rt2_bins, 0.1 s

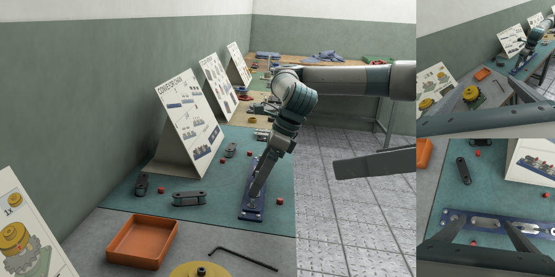R 545 -26 41, 34 0 -94, -1 -100 0, 113. L 384 434 305, 77 -46 -44, -56 -82 -12, 128. Base. Camera 512 939 488, 17 -93 -32, -98 -19 6

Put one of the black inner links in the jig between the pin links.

0 128 128 133 128 128 128 31 128 128 128 128 128 128 0 128 128 128
